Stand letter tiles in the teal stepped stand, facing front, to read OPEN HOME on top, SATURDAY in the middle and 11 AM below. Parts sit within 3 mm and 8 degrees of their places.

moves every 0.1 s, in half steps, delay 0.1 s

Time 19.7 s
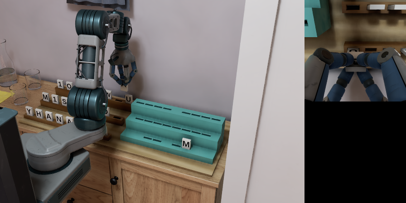C530 R468679605501600502463498593015t500483657i517500656m500517656r483500657e450592537

R564488416
R565492419500500500500
R563496420501500498500
R563498417
R563502417
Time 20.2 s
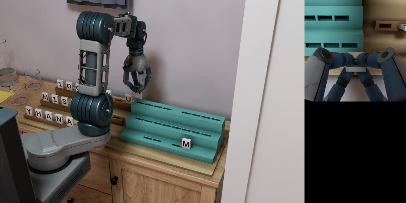C530 R485677583502600504462497593015t500483657i517500656m500517656r483500657e455588519

R563506417500500500500
R566508417501500498500
R565510419
R563512417501500498500
R562518419
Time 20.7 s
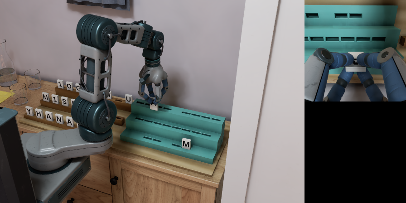C530 R502680561503600505462496593015t500483657i517500656m500517656r483500657e458588506

R562522419501500498500
R561528423
R557530428501502498500
R547530441
R535528453501500498500
